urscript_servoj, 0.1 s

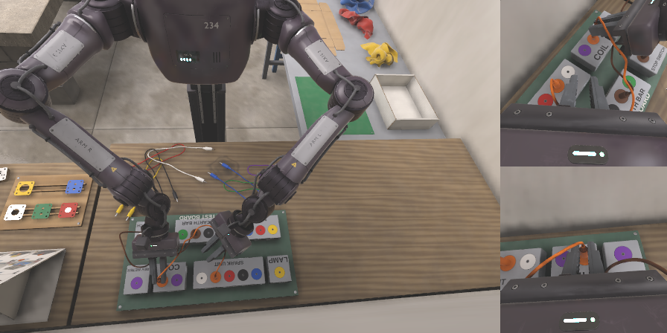R joints 88 31 -120 87 -25 -41 -45, 670 -134 946, 78 -1 -63, -2 -100 -1, 12. L joints 82 33 -102 82 -29 5 -102, 622 2 980, 35 -62 -70, -87 -49 0, 18. Torso joints 809. Base. Camera 769 37 1722, -49 12 -87, 9 99 9
servoj([1.5321, 0.5338, -2.0931, 1.5241, -0.4398, -0.7222, -0.7851]) # right
rq_move(228) # right
servoj([1.4231, 0.5724, -1.7729, 1.4308, -0.5014, 0.0828, -1.7766]) # left
rq_move(213) # left
set_torso([0.809])
set_base([0.000, 0.000, 0.0000])

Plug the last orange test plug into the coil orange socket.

servoj([1.5089, 0.5174, -2.1065, 1.4889, -0.4153, -0.7059, -0.7980]) # right
rq_move(255) # right
servoj([1.4227, 0.5659, -1.7731, 1.4186, -0.5028, 0.0895, -1.7773]) # left
set_base([0.000, 0.000, 0.0003])
